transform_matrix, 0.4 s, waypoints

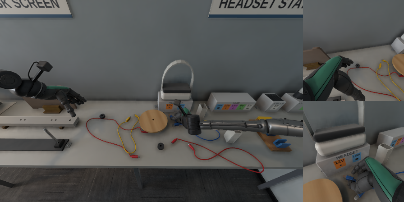R 569 -131 24, 41 47 -78, 74 -67 -1, 12, tips 15 28 124, 15 66 125, 7 44 75, -10 40 66, -22 39 60. L 490 320 177, -12 -49 -87, -96 -18 23, 96, tips 15 12 123, 21 -106 124, 4 -106 125, -13 -107 122, -28 -104 102. Base. Head 0 35. Camera 135 1 522, 75 0 -66, 0 -100 0
right matrix: 0.529 0.740 0.414 0.569 0.570 -0.672 0.473 -0.131 0.628 -0.014 -0.778 0.024; gripper: 0.012; thumb: 0.015 0.028 0.124; index: 0.015 0.066 0.125; middle: 0.007 0.044 0.075; ring: -0.010 0.040 0.066; little: -0.022 0.039 0.060
left matrix: 0.270 -0.955 -0.118 0.490 -0.854 -0.182 -0.487 0.320 0.444 0.232 -0.865 0.177; gripper: 0.096; thumb: 0.015 0.012 0.123; index: 0.021 -0.106 0.124; middle: 0.004 -0.106 0.125; ring: -0.013 -0.107 0.122; little: -0.028 -0.104 0.102
base: 0.000 0.000 0.000
head: 0.001 0.612

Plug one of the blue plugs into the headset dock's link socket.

right matrix: 0.534 0.735 0.418 0.571 0.565 -0.678 0.470 -0.129 0.629 -0.015 -0.777 0.007; ring: -0.010 0.040 0.067; little: -0.021 0.039 0.060
left matrix: 0.270 -0.956 -0.118 0.490 -0.854 -0.181 -0.487 0.319 0.444 0.232 -0.865 0.177
